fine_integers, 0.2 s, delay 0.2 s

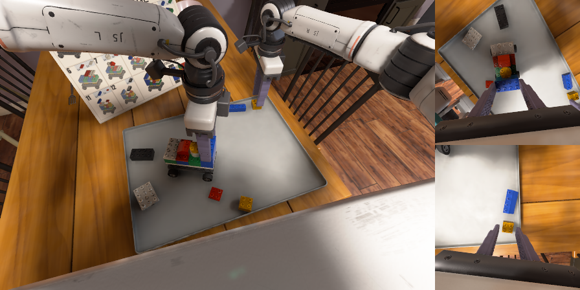R 596 -275 810, 0 0 -100, 99 -13 0, 44. L 400 -59 885, 0 0 -100, 93 -36 0, 62. Base. Head -14 57. Camera 138 -17 1289, 53 -13 -84, -24 -97 0
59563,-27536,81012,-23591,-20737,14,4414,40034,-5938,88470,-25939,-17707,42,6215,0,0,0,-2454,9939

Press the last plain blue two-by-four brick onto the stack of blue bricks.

59567,-27542,78646,-23499,-20840,14,4414,40035,-5937,88369,-25949,-17713,63,7615,-10,2,1,-2457,9939
